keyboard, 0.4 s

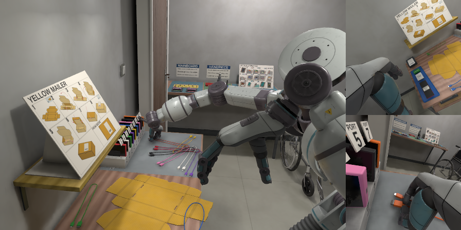R -121 825 1711, -21 97 11, 50 1 87, 0, tips 23 44 133, 27 72 136, 9 55 86. L 152 346 538, 0 100 0, 100 0 -8, 119, tips 21 14 152, 30 -130 154, 6 -130 154. Base. Camera 825, 1 35 94, 100 -2 0

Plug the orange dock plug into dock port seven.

R> a12 r24 s4 q12 j2 thumb -1 -8 6 index -2 7 6 middle 0 0 -5
